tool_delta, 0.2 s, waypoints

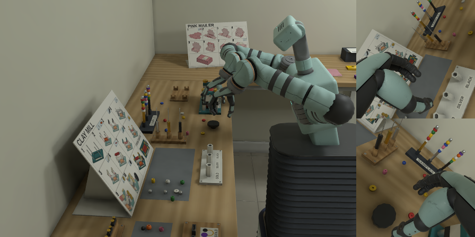R 145 659 1559, 2 99 -16, -99 5 13, 72, tips 13 -3 105, 20 82 105, 5 82 105. L 142 555 1208, 0 100 0, 86 0 -51, 40, tips 12 -13 104, 20 -66 105, 5 -66 105. Base. Camera 783, -1 43 90, 100 2 0

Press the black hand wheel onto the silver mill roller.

R497502546497488497501t500500500i500501500m500500500 L500500500500500500499t500500500i500500500m500500500 B500500500
